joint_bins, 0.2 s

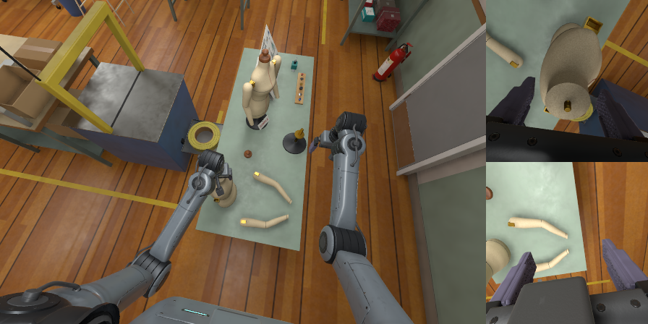R joints 30 1 1 71 1 -101 -2, 596 -260 425, 0 0 -100, 0 -100 0, 94. L joints -1 3 -17 102 8 -99 25, 421 154 363, 4 1 -100, -25 97 0, 84. Torso joints 779. Base. Camera 215 11 1137, 36 7 -93, 19 -98 0

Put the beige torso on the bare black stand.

128 128 128 128 128 128 128 255 128 128 128 128 128 128 128 119 128 128 128 128
